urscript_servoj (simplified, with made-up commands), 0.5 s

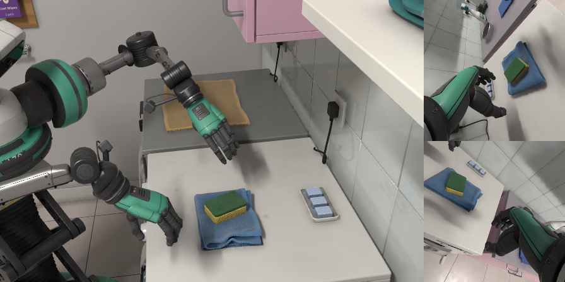R joints 108 23 -88 81 -95 61 -161, 604 37 146, 1 0 -100, 74 67 1, 44, tips 15 17 124, 21 76 125, 4 76 126, -13 77 122, -28 79 109. L joints -21 100 42 117 77 -58 3, 528 349 159, 20 33 -92, -87 49 -1, 78, tips 15 0 124, 21 -93 126, 4 -93 125, -12 -94 122, -28 -95 107. Torso joints 198. Camera 1142 -403 786, -55 65 -53, 78 62 -5
right: servoj([1.8868, 0.3979, -1.5272, 1.4095, -1.6654, 1.0611, -2.8159])
right: rq_move(137)
right: set_thumb([0.015, 0.017, 0.124])
right: set_index([0.021, 0.076, 0.125])
right: set_middle([0.004, 0.076, 0.126])
right: set_ring([-0.013, 0.077, 0.122])
right: set_little([-0.028, 0.079, 0.109])
left: servoj([-0.3672, 1.7458, 0.7294, 2.0480, 1.3472, -1.0208, 0.0584])
left: rq_move(48)
left: set_thumb([0.015, 0.000, 0.124])
left: set_index([0.021, -0.093, 0.126])
left: set_middle([0.004, -0.093, 0.125])
left: set_ring([-0.012, -0.094, 0.122])
left: set_little([-0.028, -0.095, 0.107])
set_torso([0.198])

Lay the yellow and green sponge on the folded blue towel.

right: set_thumb([0.015, 0.016, 0.124])
right: set_index([0.021, 0.076, 0.126])
right: set_little([-0.027, 0.079, 0.109])
left: servoj([-0.3604, 1.7377, 0.7309, 2.0506, 1.3498, -1.0352, 0.0516])
left: rq_move(47)
left: set_middle([0.004, -0.094, 0.125])
left: set_ring([-0.013, -0.094, 0.122])
left: set_little([-0.027, -0.095, 0.107])
